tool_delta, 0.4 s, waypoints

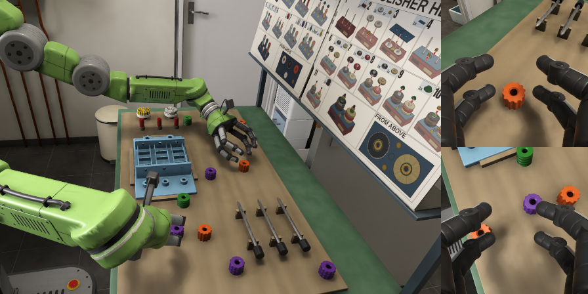R -84 485 441, 8 72 69, 99 3 -14, 44, tips 18 -30 147, 18 30 147, -18 30 147, -18 -30 147. L 118 508 770, 64 41 -66, -72 0 -70, 43, tips 18 30 147, 18 -29 147, -18 -29 147, -18 29 147. Base. Camera 582, 5 54 84, 100 -9 0

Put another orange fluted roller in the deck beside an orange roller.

R498458499507529493499t500500500i500500500m500500500r500500500 L480501514500500500487t500491500i500509500m500509500r500492500 B500500500
